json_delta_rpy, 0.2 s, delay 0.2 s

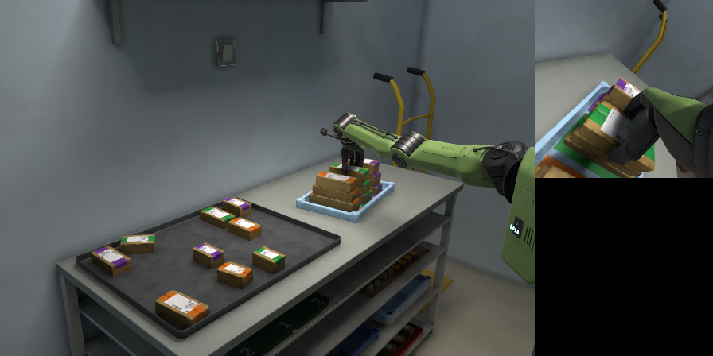R 271 -835 874, 0 -2 -100, -58 -81 2, 59, tips 16 6 124, 21 80 126, 4 80 126, -12 79 122. Base. Camera 695 802 1438, -7 -94 -34, -100 7 2

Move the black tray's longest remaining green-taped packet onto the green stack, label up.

{"arm": {"position": {"x": -0.2, "y": 0.8, "z": 17.0}, "rotation": {"roll": -0.1, "pitch": -0.2, "yaw": -0.3}, "grip": 0.82, "thumb": {"thumb_x": -0.5, "thumb_y": -5.4, "thumb_z": 0.0}, "index": {"index_x": 0.0, "index_y": 8.8, "index_z": 0.0}, "middle": {"middle_x": 0.0, "middle_y": 9.3, "middle_z": 0.0}, "ring": {"ring_x": 0.0, "ring_y": 9.0, "ring_z": 0.0}}}
